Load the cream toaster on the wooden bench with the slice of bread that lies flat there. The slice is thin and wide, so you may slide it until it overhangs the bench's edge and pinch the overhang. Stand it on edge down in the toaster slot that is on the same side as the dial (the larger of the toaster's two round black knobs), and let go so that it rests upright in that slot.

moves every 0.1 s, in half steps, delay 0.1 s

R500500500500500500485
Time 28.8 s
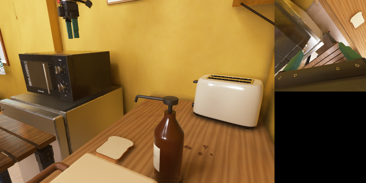C518 R427496437500600500555500416110e375403328

R503506494499500498500
R509516484496498497469
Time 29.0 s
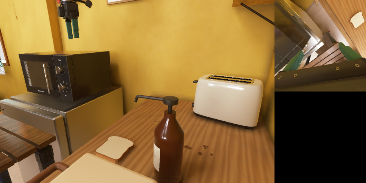C518 R427496437500600500555500416110e375403328

R521536464492494493500
R535558443487492489462
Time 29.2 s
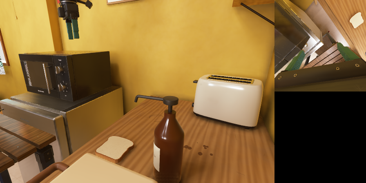C518 R427497436501600499555499416091e375403328

R548578424484488483500
R553588413482488483484
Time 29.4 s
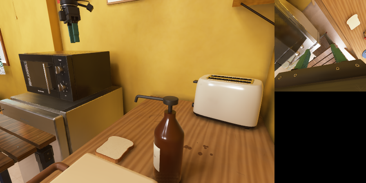C518 R430502431504600496557494418064e375403327

R557594408481486481500
R560596404478486480485
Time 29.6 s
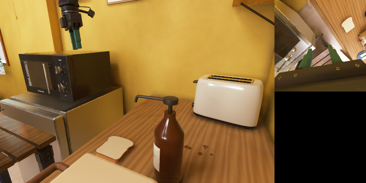C518 R434509424509599491559487420048e375403327

R560596404478486480500
R560596404480486479485
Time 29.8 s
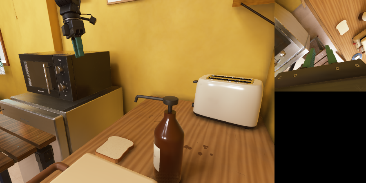C518 R439517417515598486561479424033e377403327

R560596404480486479500
R560596404480486479482
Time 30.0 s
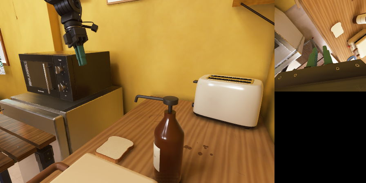C518 R444524409521596481563472427018e379404326

R560596404478486480500
R560596404478486480500
